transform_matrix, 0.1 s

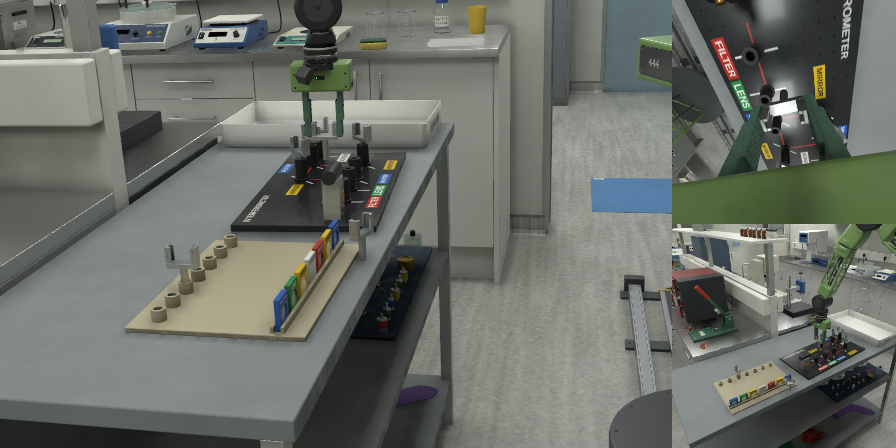R 812 -166 131, 1 0 -100, 93 -36 1, 47. Base. Camera 1199 1561 546, -21 -92 -32, -97 24 -6
matrix: 0.364 0.931 0.008 0.812 0.931 -0.364 0.000 -0.166 0.003 0.008 -1.000 0.131; gripper: 0.047
base: 0.000 0.000 0.000

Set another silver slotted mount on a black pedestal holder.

matrix: 0.395 0.919 -0.002 0.781 0.919 -0.395 -0.001 -0.167 -0.002 -0.002 -1.000 0.128; gripper: 0.039
